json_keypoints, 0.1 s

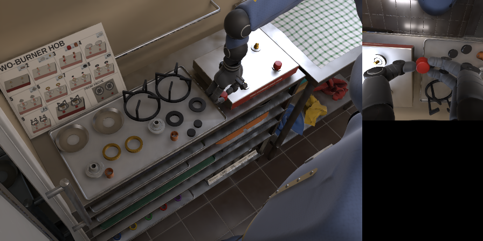R 562 -272 103, 1 1 -100, 19 98 1, 23, tips 0 -25 159, 15 20 160, -15 22 161. Base. Camera 143 457 1229, 34 -40 -85, -71 -70 4
{"arm": {"points": [561.5, -272.6, 222.7, 558.3, -292.9, 102.6, 566.7, -250.7, 102.9], "thumb": [0.0, -24.6, 158.6], "index": [15.2, 20.4, 160.4], "middle": [-15.2, 21.5, 160.8]}, "base": [0.0, 0.0, 0.000]}

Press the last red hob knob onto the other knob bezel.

{"arm": {"points": [557.4, -318.9, 236.3, 555.1, -332.5, 116.3, 560.6, -304.6, 116.4], "thumb": [0.0, -10.6, 151.5], "index": [15.2, 8.4, 154.4], "middle": [-15.2, 6.6, 152.8]}, "base": [0.0, 0.2, 0.000]}
